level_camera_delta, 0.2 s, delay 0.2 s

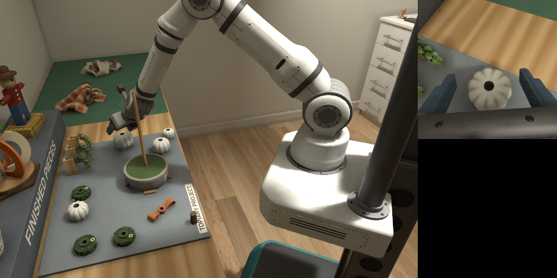R -331 572 959, -51 69 52, 71 0 70, 83. Base. Camera 668, -1 55 83, 100 2 0

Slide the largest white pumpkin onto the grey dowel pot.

R498554503500500500500 B500500500
